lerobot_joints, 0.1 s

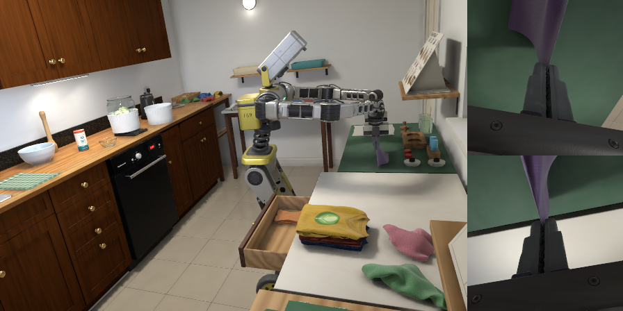R joints 85 16 -94 64 88 -83 -35, 545 -80 911, 1 0 -100, 99 -10 1, 2. L joints 79 22 -81 60 79 -89 -58, 571 156 911, 1 -1 -100, -100 10 -1, 2. Torso joints 426. Base. Camera 364 -1817 1501, -28 91 -31, 96 25 -14
{"right_j1.pos": 85.4, "right_j2.pos": 15.7, "right_j3.pos": -94.3, "right_j4.pos": 64.4, "right_j5.pos": 88.3, "right_j6.pos": -82.7, "right_j7.pos": -35.1, "right_grip.pos": 2, "left_j1.pos": 78.8, "left_j2.pos": 22.3, "left_j3.pos": -80.7, "left_j4.pos": 60.3, "left_j5.pos": 78.7, "left_j6.pos": -88.6, "left_j7.pos": -58.4, "left_grip.pos": 2, "t1.pos": 426.1, "forward.pos": 0.0, "left.pos": 0.0, "turn_left.pos": 0.0}

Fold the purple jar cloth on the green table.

{"right_j1.pos": 87.1, "right_j2.pos": 15.4, "right_j3.pos": -94.1, "right_j4.pos": 64.0, "right_j5.pos": 89.5, "right_j6.pos": -84.1, "right_j7.pos": -35.4, "right_grip.pos": 0, "left_j1.pos": 80.3, "left_j2.pos": 22.4, "left_j3.pos": -80.1, "left_j4.pos": 60.5, "left_j5.pos": 79.1, "left_j6.pos": -90.4, "left_j7.pos": -58.4, "left_grip.pos": 0, "t1.pos": 426.0, "forward.pos": 0.0, "left.pos": 0.0, "turn_left.pos": 0.0}
